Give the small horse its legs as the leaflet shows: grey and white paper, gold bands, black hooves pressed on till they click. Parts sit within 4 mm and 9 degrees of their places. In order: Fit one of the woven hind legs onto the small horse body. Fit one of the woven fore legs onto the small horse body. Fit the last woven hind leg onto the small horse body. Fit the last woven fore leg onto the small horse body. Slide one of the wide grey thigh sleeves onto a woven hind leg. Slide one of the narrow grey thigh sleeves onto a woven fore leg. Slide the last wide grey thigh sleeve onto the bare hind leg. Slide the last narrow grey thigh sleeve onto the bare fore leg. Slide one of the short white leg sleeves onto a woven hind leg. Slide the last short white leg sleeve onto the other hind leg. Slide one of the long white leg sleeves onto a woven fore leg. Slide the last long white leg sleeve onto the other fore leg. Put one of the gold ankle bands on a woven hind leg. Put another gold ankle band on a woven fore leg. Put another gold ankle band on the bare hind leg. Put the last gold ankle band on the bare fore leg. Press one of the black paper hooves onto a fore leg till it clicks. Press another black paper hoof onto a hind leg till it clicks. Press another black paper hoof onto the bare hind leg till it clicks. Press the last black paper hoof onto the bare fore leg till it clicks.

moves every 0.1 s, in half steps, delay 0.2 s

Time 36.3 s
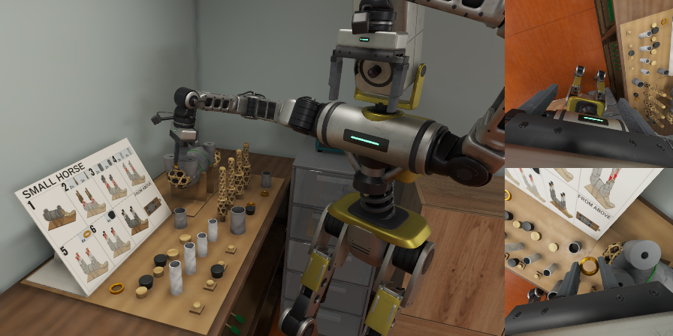C523 R445615509485598491444500583034e502576565 L553537414500600500429500570110e616504386

R525548459500464500500e495502497
R528554462498464501500e494506493
R531562472498468501500
R535568485500476500500
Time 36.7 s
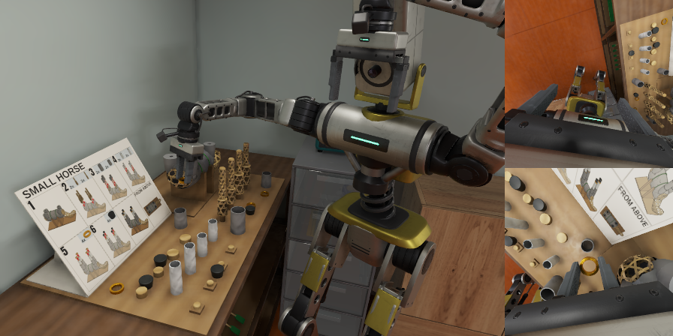C523 R450625500489599487423499564034e500575564 L553537414500600500429500570110e616504386

R533568498500488500500
R528564510
R521562515
R514562512
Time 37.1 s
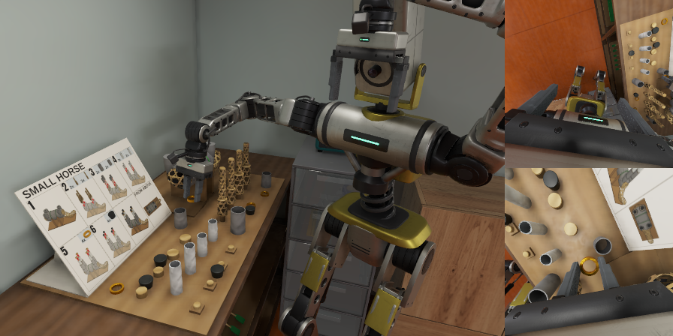C523 R457640497491599486414499552034e502575565 L553537414500600500429500570110e616504386

R505564511
R500562508e475478485
R499552504e472476483
R501540502e476486484
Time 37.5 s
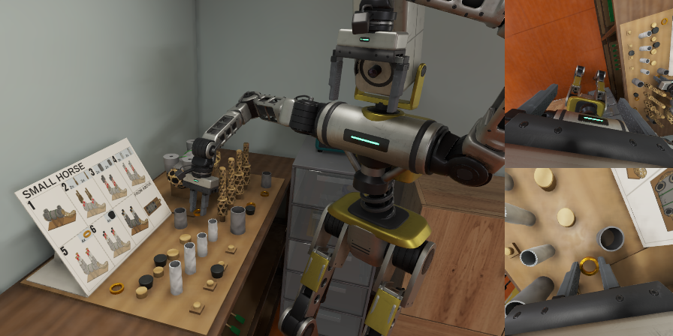C523 R460654500491598485415500552034e500572564 L553537414500600500429500570110e616504386

R500520500
hold
hold
hold
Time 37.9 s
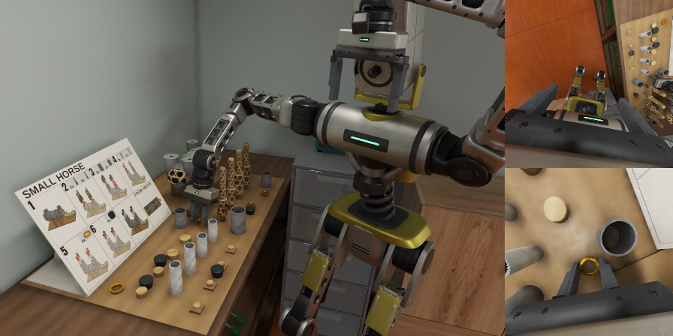C523 R460661500491598485415500552034e497570562 L553537414500600500429500570110e616504386

hold
R500500500500498500516
hold
hold
hold
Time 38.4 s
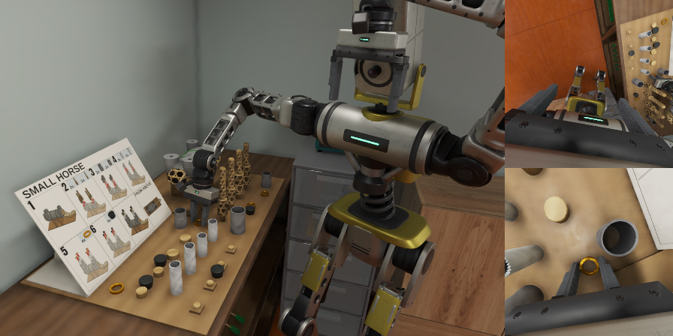C523 R460661500491598485414500551050e497570562 L553537414500600500429500570110e616504386

R500490500
R500470500
R498442501
R500418500
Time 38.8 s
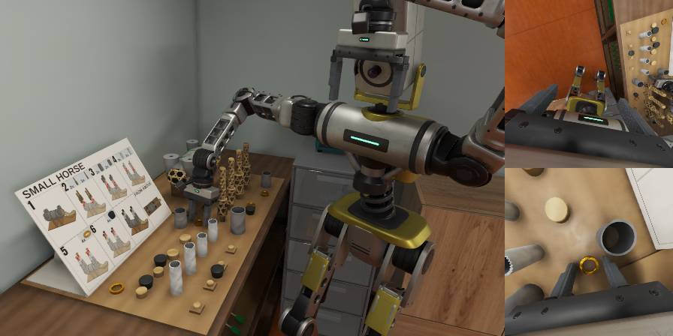C523 R460658500491598485414499551050e498570563 L553537414500600500429500570110e616504386

R500402500
R500396500e525510513
R500394500
R500392500
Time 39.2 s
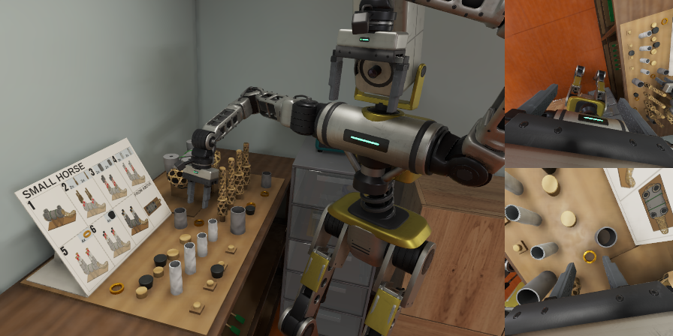C523 R460638500490598485414499551050e505571567 L553537414500600500429500570110e616504386

R500396500
R499402498
R499420498e484504490
R499444498
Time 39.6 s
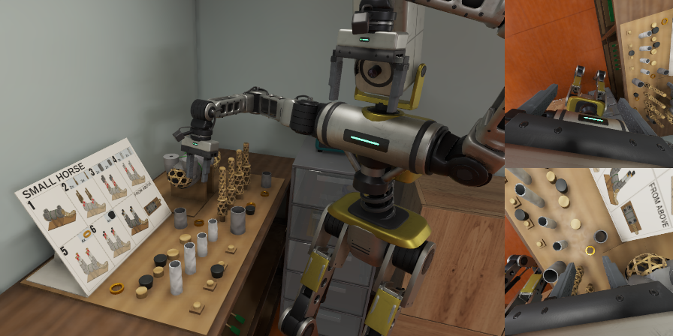C523 R460615500490598485414499551050e506571567 L553537414500600500429500570110e616504386

R500468500
R500488500
hold
hold
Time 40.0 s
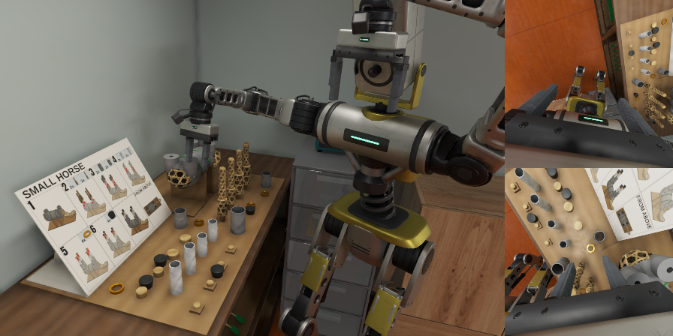C523 R460607500491598485414500551050e504572566 L553537414500600500429500570110e616503386

hold
R500496500 L500496500
R500484500e500484500 L500484500e501484502
R500468500e500466500 L500466500e501466502
R500454500e498458499 L500454500e498458501
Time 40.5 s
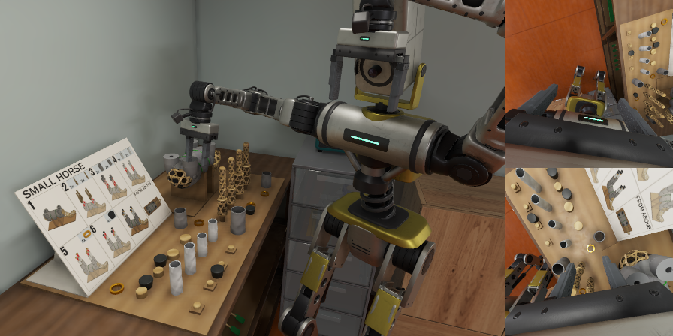C523 R460605500491598485414500551050e504571566 L553536414500600500429500570110e616502386

R500448500e498458499 L500448500e499458502
R500454500e498460499 L500454500e499460502
R500462500e500462500 L500462500e500462500
R500466500500502500500e500462500 L500466500e501462498
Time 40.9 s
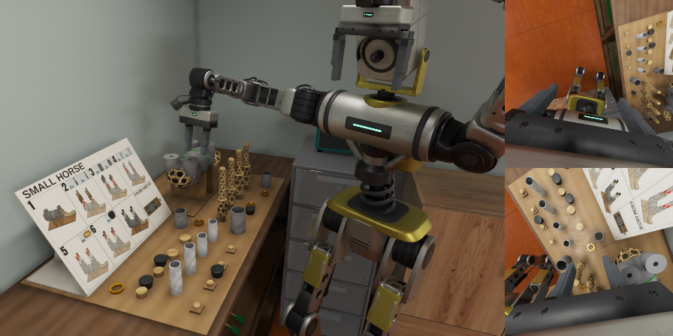C523 R460595500491598485414500551050e503561566 L553525414500600500429500570110e616493387

R500474500e502460501 L500474500e503462495
R500488500 L500488500e503478497
hold
hold
